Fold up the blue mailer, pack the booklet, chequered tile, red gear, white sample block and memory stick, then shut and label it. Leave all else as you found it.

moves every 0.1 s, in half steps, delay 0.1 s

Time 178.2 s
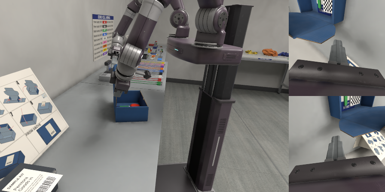C521 R457571546496580440524442422000e499469572 L476573441475581554504556418000e522468431

L499498502
R501498503
hold
L502498501
hold
R502498487499500502500 L498498508
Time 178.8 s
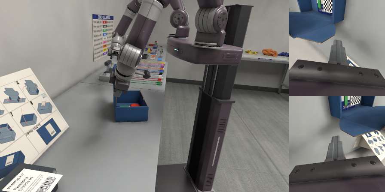C521 R457571546496580440524442422000e499469572 L476573441475581554504556417000e521468431

R498498468499498502500 L493496519501498503500
R497498461 L491496522
R498498463 L493498523
R500496469499500502500 L496498522
R502496477 L498498519
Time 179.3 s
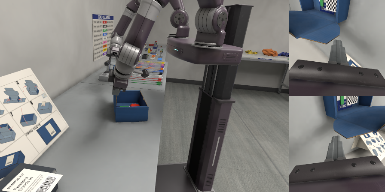C521 R456571539496580440525442422000e498469568 L474573445474580554504557418000e521467434

R512498488499500502500 L506498514498498504500
R526500493498498504500 L521500517500500504500
R535500492497500501500 L530500521502500501500
R537498492499500493500 L532500522505500494500
R540500486502500481500 L533502529506500483500
